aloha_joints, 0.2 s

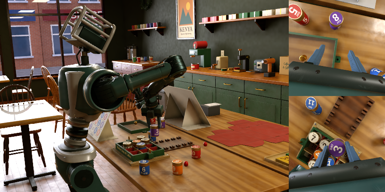R joints 108 16 -120 116 -101 49 57, 389 13 148, 21 23 -95, 72 -69 -1, 45. L joints 91 65 -111 90 -101 48 27, 543 399 106, 39 -2 -92, -5 -100 0, 66. Torso joints 432. Base. Camera -385 -1510 621, 42 89 -18, 90 -44 -4
[1.581, 1.138, -1.935, 1.568, -1.758, 0.843, 0.477, 0.60, 1.885, 0.284, -2.095, 2.018, -1.759, 0.851, 0.998, 0.41, 0.432, 0.000, 0.000, 0.000]

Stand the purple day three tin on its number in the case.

[1.549, 1.087, -1.906, 1.362, -1.682, 0.831, 0.419, 0.60, 1.874, 0.178, -2.048, 2.091, -1.828, 0.907, 1.206, 0.38, 0.432, 0.000, 0.000, 0.000]
